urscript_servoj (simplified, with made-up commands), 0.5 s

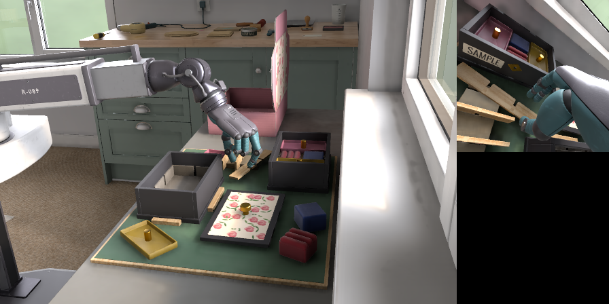R joints -2 95 112 -13 -61 25, 748 -2 58, 0 2 -100, 94 -34 -1, 36, tips 15 22 122, 24 73 123, 6 73 123, -9 31 78, -18 32 70. Torso joints 512. Base. Camera 939 -1020 502, -20 90 -38, 98 20 -4
servoj([-0.0281, 1.6511, 0.112, -0.2351, -1.0592, 0.4341])
rq_move(157)
set_thumb([0.015, 0.022, 0.122])
set_index([0.024, 0.073, 0.123])
set_middle([0.006, 0.073, 0.123])
set_ring([-0.009, 0.031, 0.078])
set_little([-0.018, 0.032, 0.070])
set_torso([0.512])
set_base([0.000, 0.000, 0.0000])

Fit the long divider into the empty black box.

servoj([-0.0321, 1.6066, 0.109, -0.2513, -1.0098, 0.4523])
rq_move(204)
set_thumb([0.015, 0.031, 0.122])
set_index([0.024, 0.060, 0.122])
set_middle([0.006, 0.065, 0.123])
set_little([-0.018, 0.032, 0.071])
